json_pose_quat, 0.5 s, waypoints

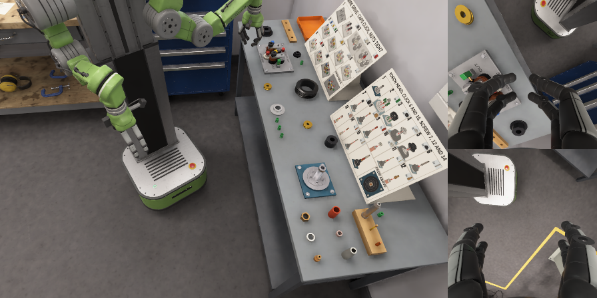R 311 -162 966, -1 0 -100, 99 10 -1, 126, tips 18 -74 147, 18 74 147, -18 74 147, -18 -74 147. L 57 549 926, 0 0 -100, -83 -56 1, 20, tips 18 18 145, 18 -18 145, -18 -18 145, -18 18 145. Base. Camera 953 -222 1761, -45 32 -83, 55 83 2
{"right": {"position": [0.311, -0.162, 0.966], "rotation": [0.004, -0.670, -0.742, 0.000], "gripper": 0.126, "thumb": [0.018, -0.074, 0.147], "index": [0.018, 0.074, 0.147], "middle": [-0.018, 0.074, 0.147], "ring": [-0.018, -0.074, 0.147]}, "left": {"position": [0.057, 0.549, 0.926], "rotation": [0.003, 0.884, -0.468, 0.000], "gripper": 0.020, "thumb": [0.018, 0.018, 0.145], "index": [0.018, -0.018, 0.145], "middle": [-0.018, -0.018, 0.145], "ring": [-0.018, 0.018, 0.145]}, "base": [0.000, 0.000, 0.000]}

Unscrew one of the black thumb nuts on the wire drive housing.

{"right": {"position": [0.317, -0.161, 0.966], "rotation": [0.001, -0.489, -0.872, -0.001]}, "left": {"position": [0.061, 0.590, 0.923], "rotation": [0.002, 0.583, -0.813, 0.001], "gripper": 0.017, "thumb": [0.018, 0.018, 0.147], "index": [0.018, -0.018, 0.147], "middle": [-0.018, -0.018, 0.147], "ring": [-0.018, 0.018, 0.147]}}
